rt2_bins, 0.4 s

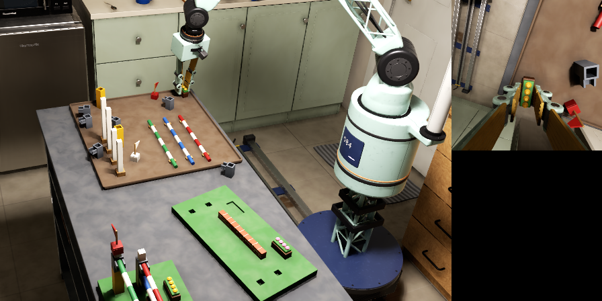R 648 -463 44, 3 -19 -98, 97 23 -1, 27. Base. Camera 1380 1344 1122, -38 -72 -58, -91 41 9

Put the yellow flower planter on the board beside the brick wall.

0 128 128 128 128 128 128 241 128 128 128
